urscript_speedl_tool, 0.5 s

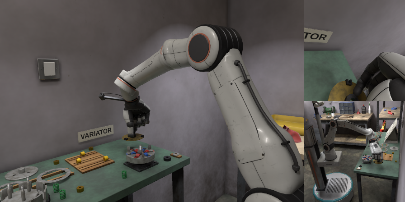R -95 294 979, 1 100 3, 13 -3 99, 12, tips 24 43 155, 25 88 157, 9 63 89, -14 60 80, -31 59 72. Camera 370, 0 14 99, 100 3 0

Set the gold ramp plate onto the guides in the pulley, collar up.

speedl(in_tool([-0.049, -0.124, -0.056, 0.02, 0.03, -0.88]), a=5)
rq_move(255)
set_thumb([0.000, 0.000, 0.000])
set_index([0.000, 0.000, 0.000])
set_middle([0.000, 0.000, 0.000])
set_ring([0.000, 0.000, 0.000])
set_little([0.000, 0.000, 0.000])
